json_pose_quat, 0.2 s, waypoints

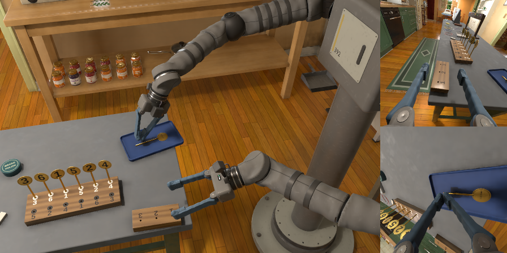R 781 -58 867, 46 13 -88, -85 -22 -48, 0. L 698 261 913, 94 -2 -34, -2 -100 0, 80. Camera 740 779 1693, -12 -71 -69, -98 18 -2
{"right": {"position": [0.781, -0.058, 0.867], "rotation": [0.198, -0.766, 0.592, -0.150], "gripper": 0.000}, "left": {"position": [0.698, 0.261, 0.913], "rotation": [0.007, 0.819, -0.009, 0.574], "gripper": 0.080}}

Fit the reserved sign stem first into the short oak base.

{"right": {"position": [0.811, -0.050, 0.856], "rotation": [0.204, -0.764, 0.592, -0.156], "gripper": 0.001}, "left": {"rotation": [0.008, 0.819, -0.010, 0.574]}}
